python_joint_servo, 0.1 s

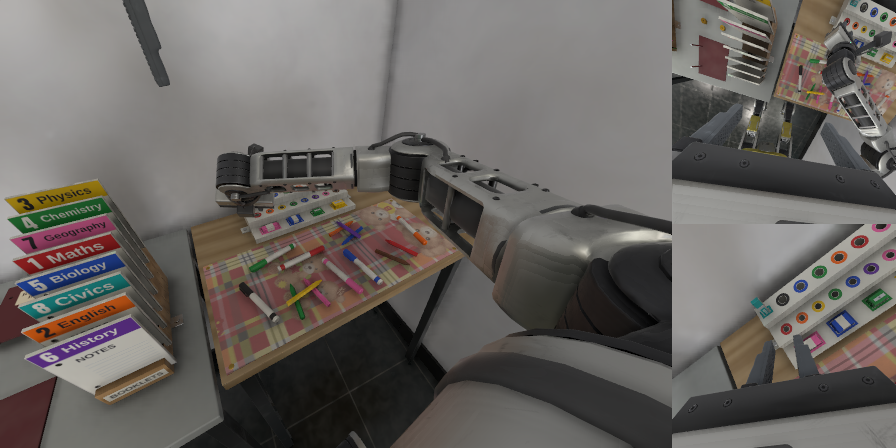R joints 79 29 -88 82 -139 75 -90, 633 -171 100, 62 -20 -76, -45 -88 -14, 27. L joints 131 1 -96 55 -53 109 -122, 433 -11 420, 0 0 -100, 0 -100 0, 110. Torso joints 338. Base. Head -36 40. Camera 109 -50 460, 62 -45 -64, -58 -81 0
right.servo_j([1.385, 0.503, -1.528, 1.431, -2.422, 1.303, -1.563])
right.gripper.move(0.027)
left.servo_j([2.287, 0.020, -1.679, 0.959, -0.916, 1.897, -2.131])
left.gripper.move(0.110)
torso.move(0.338)
base.move(0.000, 0.000, 0.000)
head.move(-0.621, 0.698)

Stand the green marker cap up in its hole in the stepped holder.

right.servo_j([1.375, 0.453, -1.473, 1.410, -2.318, 1.501, -1.374])
head.move(-0.622, 0.696)
